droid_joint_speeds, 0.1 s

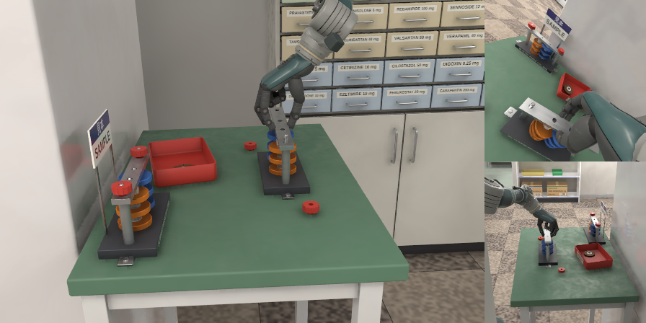R joints 74 36 -103 115 31 -70 86, 491 -19 115, -1 0 -100, 99 15 -1, 23, tips 14 28 124, 24 65 125, 7 66 125, -10 43 56, -22 42 51. Torso joints 826. Camera 451 921 406, 12 -92 -37, -99 -12 -3

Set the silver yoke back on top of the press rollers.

[-0.03, 0.01, 0.00, 0.07, -0.04, -0.06, 0.04, 0.92, 0.000, 0.000, 0.000, 0.000, 0.000, 0.000, 0.000, 0.000, 0.000, 0.000, 0.000, 0.000, 0.000, 0.000, 0.000, 0.000]
